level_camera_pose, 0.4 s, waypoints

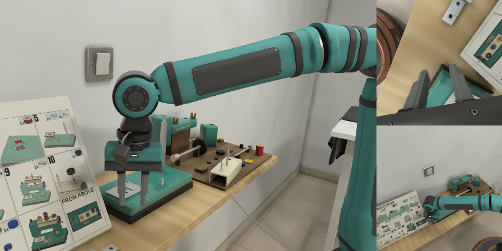R -92 333 599, 0 100 0, -99 0 -13, 32. Base. Camera 405, 2 27 96, 100 -7 0
R477583400500600500401500487032 B500500500

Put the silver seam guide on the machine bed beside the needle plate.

R475587383500600500410500544032
